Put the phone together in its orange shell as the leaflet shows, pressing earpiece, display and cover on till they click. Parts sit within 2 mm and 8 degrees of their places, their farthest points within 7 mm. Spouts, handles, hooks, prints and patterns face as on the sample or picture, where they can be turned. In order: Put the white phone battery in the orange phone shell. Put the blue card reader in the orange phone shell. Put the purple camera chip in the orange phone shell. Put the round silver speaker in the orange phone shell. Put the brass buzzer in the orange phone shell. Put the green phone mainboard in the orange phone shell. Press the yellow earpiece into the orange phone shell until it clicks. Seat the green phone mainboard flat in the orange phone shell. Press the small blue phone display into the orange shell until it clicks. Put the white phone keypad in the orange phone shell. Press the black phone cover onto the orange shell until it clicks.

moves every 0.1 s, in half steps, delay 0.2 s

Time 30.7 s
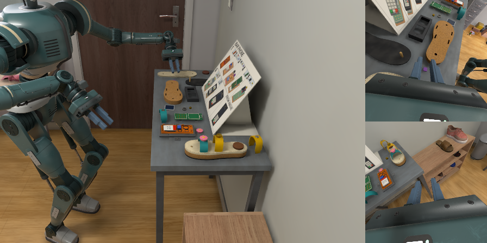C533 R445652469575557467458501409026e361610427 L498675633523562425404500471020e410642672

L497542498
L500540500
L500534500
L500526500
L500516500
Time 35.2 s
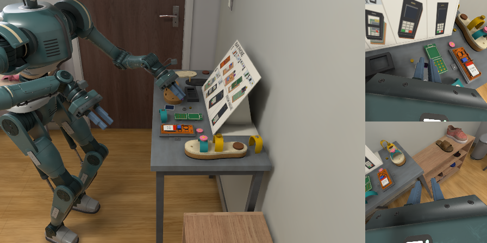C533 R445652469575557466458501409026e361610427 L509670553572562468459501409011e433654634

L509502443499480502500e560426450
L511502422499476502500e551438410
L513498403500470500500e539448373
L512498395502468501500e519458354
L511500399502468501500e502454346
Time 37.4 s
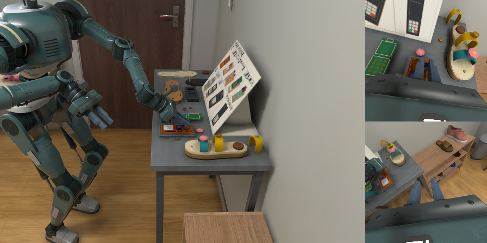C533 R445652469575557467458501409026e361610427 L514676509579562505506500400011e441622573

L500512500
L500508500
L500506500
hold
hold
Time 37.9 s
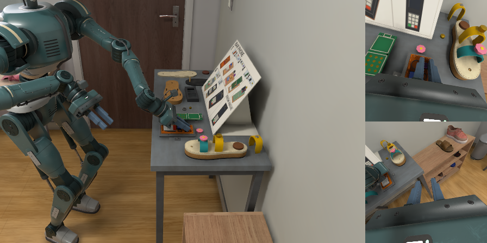C533 R445652469575557467458501409026e361610427 L514680509579561505506500400011e439623571

L500502500499500502505
hold
hold
hold
hold
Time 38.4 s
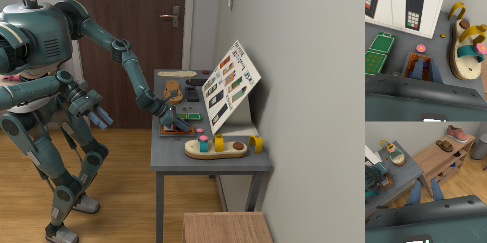C533 R445652469575557467458501409026e361610427 L514681509578562504506500400016e439623571

hold
L500490500
L500480500
L501472508500504500500
L500474523502508501500
L500484548500514503500
L499496573500522503512
L500502594499528504500
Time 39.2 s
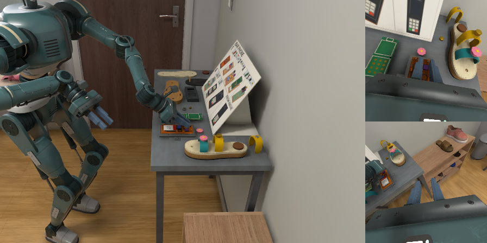C533 R445652469575557467458501409026e361610427 L514675512578562501502500400016e447619582

L498504606501532506500
L496502609501532506500e520472649
L494504610502534507500e505470645
L495506606502532507500e491472633
L495510603503532505500e481482620
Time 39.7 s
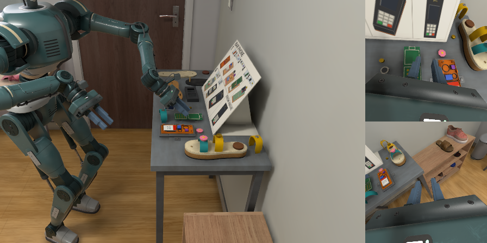C533 R445652469575557467459501409026e361610427 L513676538573565482476500403028e454612620

L495514583502526504500e479488591
L497520556500518503500e484496556
L500520528
L501514511
hold
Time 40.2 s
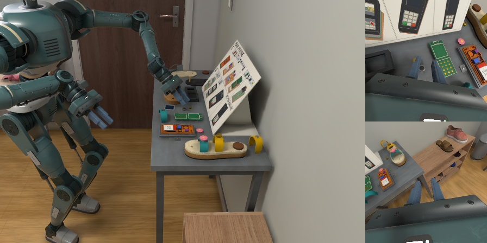C533 R445652469575557467458501409026e361610427 L512679559565568467455500411028e450610640

L500502500
hold
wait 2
L498506496
L497512495503500500500
L498520496
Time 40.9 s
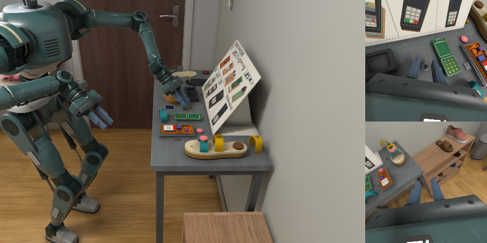C533 R445652469575557467458501409026e361610427 L512681559565568467455500411028e450610640

L498524499500500500497
L500520500
L500512500
L501504498501500498497
L500502500
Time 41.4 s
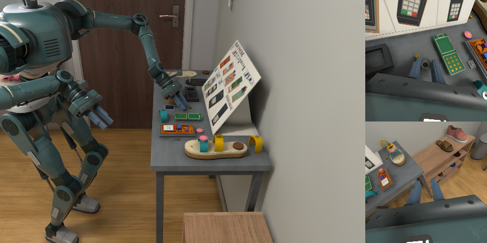C533 R445652469575557467458501409026e361610427 L512686559565569467455500411025e450614639

L500500500500500500497
hold
L500500500500500500497
hold
L500498500
L500488500
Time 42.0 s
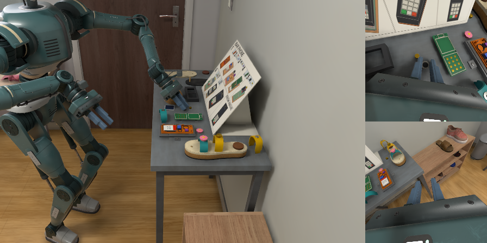C533 R445652469575557467458501409026e361610427 L512686559565569468455501411019e450614639

L498476499
L499468489
L501464473e508478483
L503472438499502502500e517484450
L505482407e520494424
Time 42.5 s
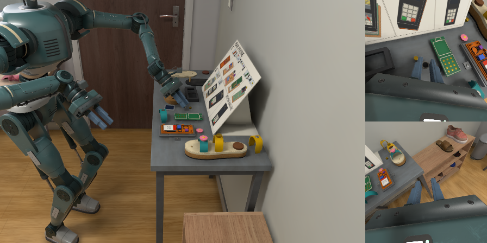C533 R445652469575557466458501409026e361610427 L511681557565569468455501411019e450612639

L504490388500502500500e519504402
L502492384501502498500e512504397
L503490383500504500500e506504393
L503492390e498506396
L504498411500502500500
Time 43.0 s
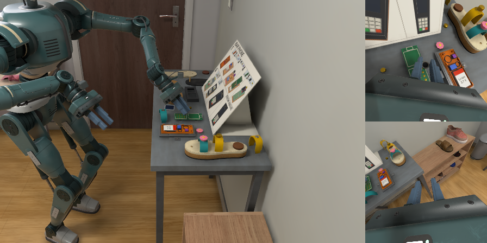C533 R445652469575557466458501409026e361610427 L513677532564569466453501412019e455610619

L501510437
L500512467
L500510487
hold
hold
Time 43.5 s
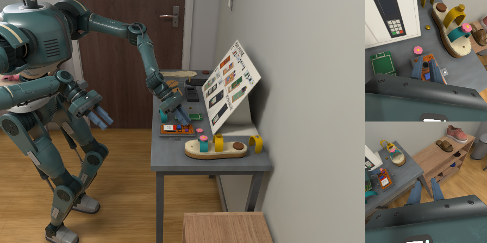C533 R445652469575557466458501409026e361610427 L513678514564569466452501412019e453613599

hold
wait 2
L499506502
L499510502
L500514500
L500512500
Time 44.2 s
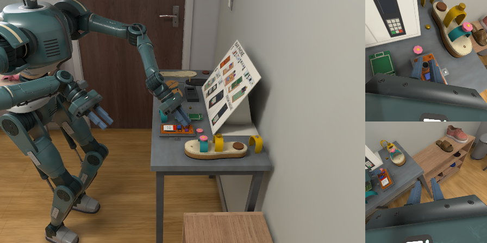C533 R445652469575557467458501409026e361610427 L513679514564569466452501412019e453614599

L500512500
L502508501
hold
L500502500
hold
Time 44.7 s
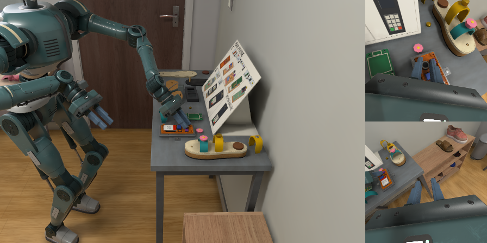C533 R445652469575557467458501409026e361610427 L513681514564569466452501412019e453615598

hold
L500502500500500500505
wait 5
L500492500
L502484501
L502474507
L502474520
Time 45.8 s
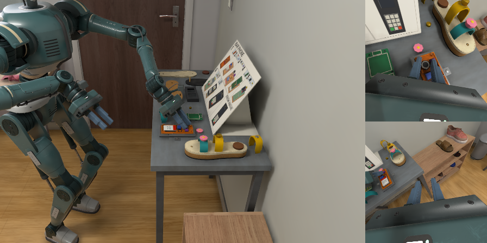C533 R445652469575557467458501409026e361610427 L513681514564569466452501412024e453615599

L507482549
L510494577500498500496e508480573
L514500598
L515500606500498500500
L514504611
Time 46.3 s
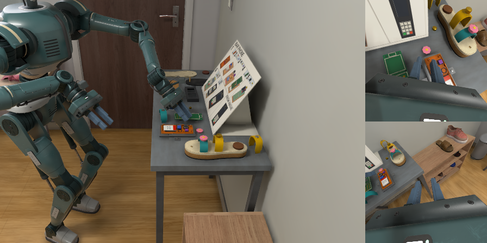C533 R445652469575557467458501409026e361610427 L515676526564569466453501412020e455610613

L514502608500498500500e489488591
L514506605e484488584
L513508597500498500500e484492569
L510516571
L505522542
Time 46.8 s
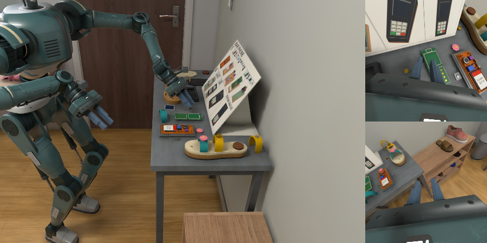C533 R445652469575557467458501409026e361610427 L518677554565568467454501411020e452608636

L502518520
L502508507500498500500
L502504501
hold
hold
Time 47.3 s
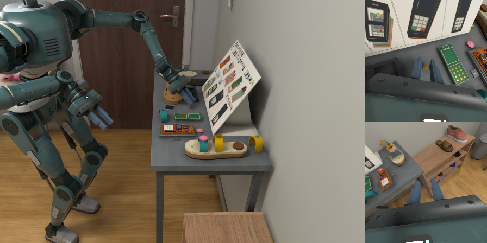C533 R445652469575557466458501409026e361610427 L519681563565569467455500411020e450610640

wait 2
L498504496
L497510495
L498520496
L498524499500500500497
L498520499
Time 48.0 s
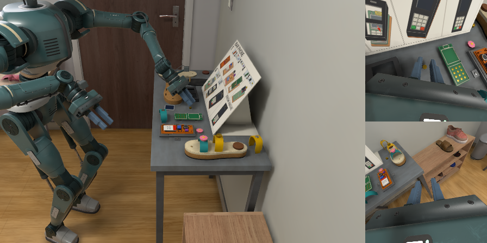C533 R445652469575557467458501409026e361610427 L519682562565569468455500411020e450611639

L500510500
L501504498500500500497
hold
L500500500500500500497
hold
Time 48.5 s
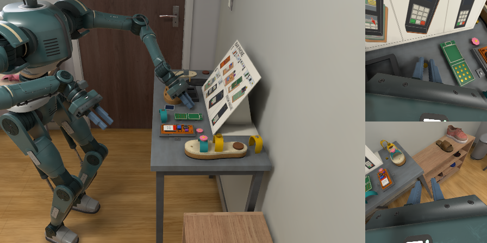C533 R445652469575557467458501409026e361610427 L519686562565569468455500411014e450613638

L500500500500500500497
hold
L500498500
L500488500
L498478499
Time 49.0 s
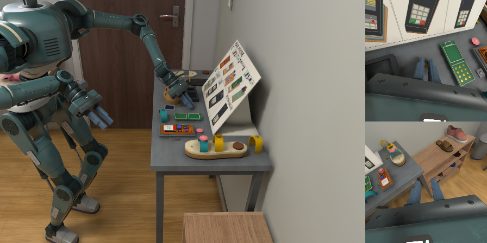C533 R445652469575557467458501409026e361610427 L519686562565569468455500411010e450613638

L496468489
L494464475e508476486
L488472442500502500500e514482463
L483484412e518496435
L479490394500502500500e516506421
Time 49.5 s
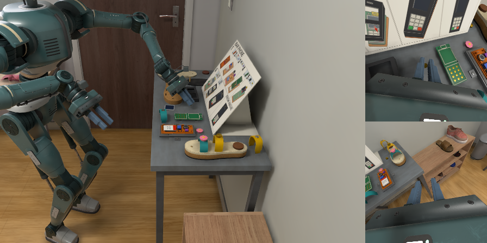C533 R445652469575557467458501409026e361610427 L518679558565569467455500411010e452609635

L476494389e513508413
L474494385500502500500e509508405
L474492385e503508403
L474492388500502500500e496508405
L476494395500502500500e489510407
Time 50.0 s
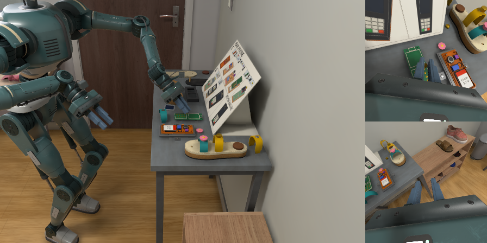C533 R445652469575557466458501409026e361610427 L513677533564569466453500411010e455610617

L480502415e487514423
L486510443500502500500e487514449
L494514472e492510471
L499510489
hold
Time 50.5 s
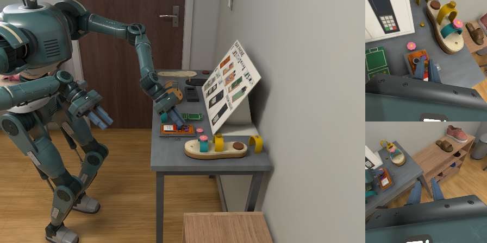C533 R445652469575557467458501409026e361610427 L508677509564569466452501412010e452613596

hold
hold
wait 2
L500504500
L502510501
L500514500
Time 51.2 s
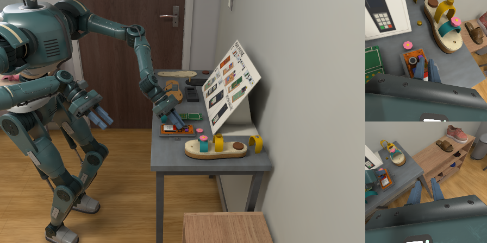C533 R445652469575557467458501409026e361610427 L507678508564569465452501412011e452614595

L501512498
L501510498
L500508500
hold
hold
